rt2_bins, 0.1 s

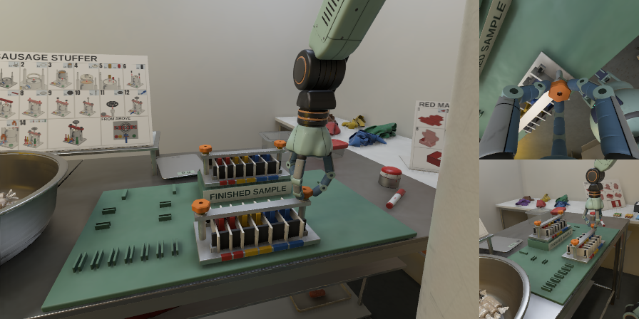R 328 -55 976, 0 0 -100, -100 -5 0, 30, tips 0 -22 146, 21 12 147, -19 11 147. Base. Camera -62 267 1225, 86 -36 -35, -38 -92 2

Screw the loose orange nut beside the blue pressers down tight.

0 128 128 128 128 128 131 226 128 125 129 132 130 129 124 130 129 128 128 128
